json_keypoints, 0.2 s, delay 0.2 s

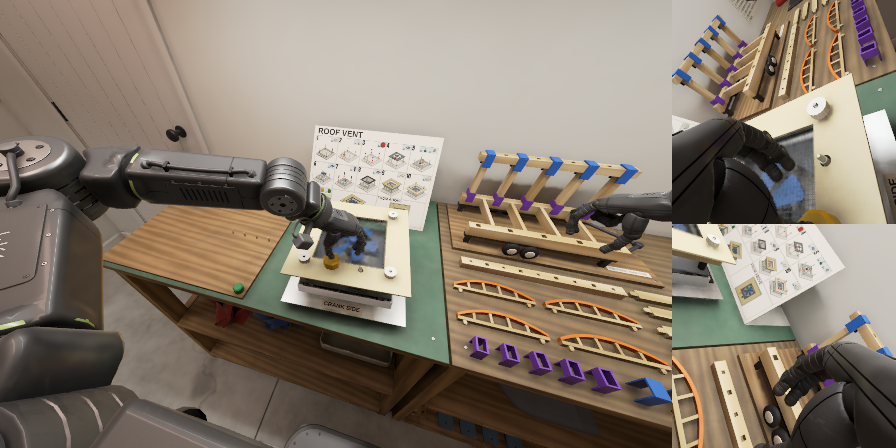R 541 -364 233, -1 -2 -100, 82 57 -2, 40, tips 12 13 104, 20 66 105, 5 66 106, -8 34 56, -18 33 50. L 439 85 171, 2 0 -100, -55 84 0, 43, tips 13 -11 105, 20 -67 106, 5 -67 105, -8 -34 55, -18 -33 48. Base. Camera 134 21 540, 71 19 -68, 26 -97 0
{"right": {"points": [541.6, -361.3, 353.4, 516.1, -381.0, 234.0, 565.2, -346.9, 232.8], "thumb": [12.3, 13.2, 104.3], "index": [20.0, 65.5, 105.3], "middle": [5.3, 65.8, 105.5], "ring": [-7.9, 33.9, 55.9], "little": [-18.0, 33.1, 49.7]}, "left": {"points": [437.6, 84.9, 291.5, 422.2, 111.9, 171.3, 456.7, 58.9, 171.7], "thumb": [13.1, -11.2, 104.6], "index": [20.3, -67.2, 105.7], "middle": [4.9, -66.8, 105.3], "ring": [-8.4, -34.0, 54.6], "little": [-18.5, -33.5, 48.1]}, "base": [0.0, 0.0, 0.000]}

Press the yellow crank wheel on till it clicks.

{"right": {"points": [541.1, -361.2, 353.7, 515.7, -380.8, 234.3, 564.5, -346.8, 233.1], "thumb": [12.4, 13.5, 104.9], "index": [20.2, 65.7, 105.9], "middle": [5.3, 65.9, 105.5], "ring": [-7.9, 33.9, 56.0], "little": [-18.0, 33.2, 49.2]}, "left": {"points": [436.9, 84.5, 278.6, 421.6, 111.5, 158.4, 456.4, 58.3, 158.9], "thumb": [12.1, -11.1, 104.6], "index": [20.3, -67.4, 105.7], "middle": [4.9, -66.9, 105.2], "ring": [-8.4, -34.0, 55.6], "little": [-17.6, -33.5, 48.8]}}
